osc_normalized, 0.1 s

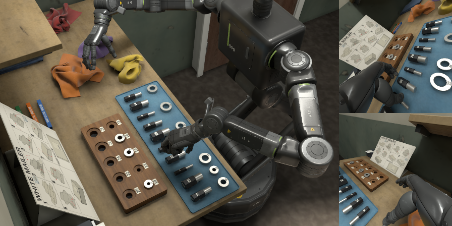R 526 -272 169, -3 46 -89, 93 34 15, 96, tips 15 -12 123, 21 106 124, 4 106 125, -13 107 122, -28 104 102. L 451 174 76, 3 -1 -100, -83 56 -3, 50, tips 15 -14 124, 24 -80 125, 6 -80 125, -10 -40 66, -21 -40 59. Base. Camera 920 840 1227, -35 -55 -76, -86 51 3

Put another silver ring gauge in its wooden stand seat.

[0.000, 0.000, 0.000, 0.000, 0.000, 0.000, -1.00, 0.000, 0.000, 0.000, 0.000, 0.000, 0.000, 0.000, 0.000, 0.000, 0.000, 0.000, 0.000, 0.000, 0.000, 0.000, -0.103, 0.123, -0.005, 0.000, 0.002, -0.012, -0.05, 0.000, 0.000, 0.000, 0.000, 0.000, 0.000, 0.000, 0.000, 0.000, 0.000, 0.000, 0.000, 0.000, 0.000, 0.000, 0.000, 0.000, 0.000]
